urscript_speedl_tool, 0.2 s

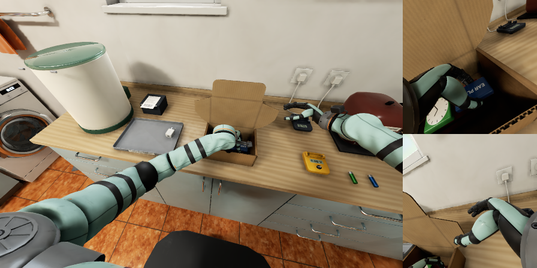R 330 369 449, -86 41 31, 35 0 94, 61, tips 13 4 105, 18 76 106, 3 78 105. L 168 532 415, 38 92 -4, -20 4 -98, 40, tips 13 -12 104, 18 -64 105, 4 -65 105. Base. Head 13 43. Camera 569, -1 74 68, 100 2 0

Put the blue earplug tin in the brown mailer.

speedl(in_tool([0.000, 0.000, 0.000, 0.00, 0.00, 0.00]), a=5) # right
rq_move(94) # right
set_thumb([0.000, 0.052, 0.000]) # right
set_index([0.000, -0.032, 0.000]) # right
set_middle([0.000, -0.010, 0.000]) # right
speedl(in_tool([-0.010, -0.003, 0.019, 0.00, 0.00, 0.00]), a=5) # left
rq_move(177) # left
set_thumb([-0.005, 0.015, 0.005]) # left
set_index([0.000, -0.005, 0.000]) # left
set_middle([0.000, -0.005, 0.000]) # left
set_base([0.000, 0.000, 0.00])
set_head([0.00, 0.00])
